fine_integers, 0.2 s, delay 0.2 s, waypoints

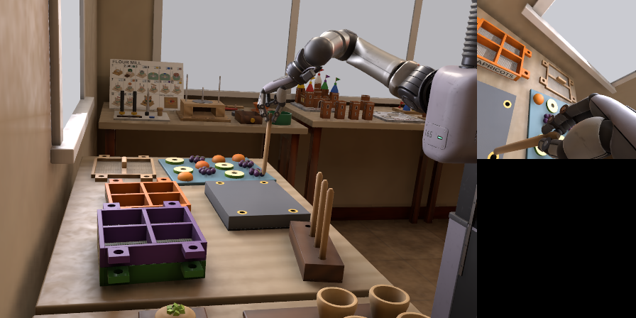R 470 -195 210, 2 -1 -100, 86 -50 3, 3, tips 13 31 105, 20 46 105, 5 48 106, -9 36 47. Base. Camera 850 1002 420, -24 -94 -25, -97 23 7
46990,-19535,20990,27062,15533,244,343,1324,3089,10455,2028,4575,10474,534,4809,10559,-857,3612,4720,0,0,0

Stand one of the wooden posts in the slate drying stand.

47053,-20039,19542,27067,15428,235,0,1316,4050,10157,1937,4253,10348,485,4199,10278,-852,3496,4824,48,12,-7
